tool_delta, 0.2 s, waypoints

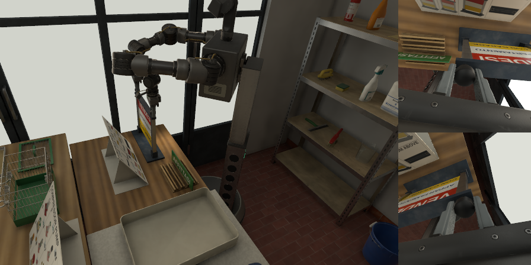R -350 814 1564, 0 100 0, -35 0 94, 32. L -208 816 1291, 0 100 0, -34 0 94, 32. Base. Camera 1165, 4 59 81, 100 -7 0

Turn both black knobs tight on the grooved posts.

R500500500500500565494 L500500500500500565494 B500500500
